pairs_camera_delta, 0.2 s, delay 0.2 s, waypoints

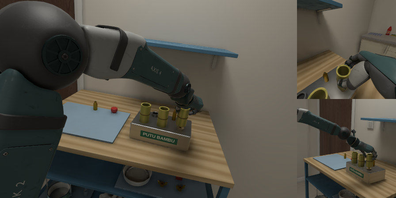R 147 49 704, -21 48 85, 97 3 22, 37, tips 15 20 124, 24 72 125, 6 71 125. Camera 458, 12 -92 -37

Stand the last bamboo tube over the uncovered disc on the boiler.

position x=-1 y=+8 z=+1 rotation rx=-1.4 ry=-0.9 rz=-0.5 grip=-14 thumb thumb_x=+1 thumb_y=+22 thumb_z=-5 index index_x=-1 index_y=-11 index_z=-3 middle middle_x=+0 middle_y=-10 middle_z=-4
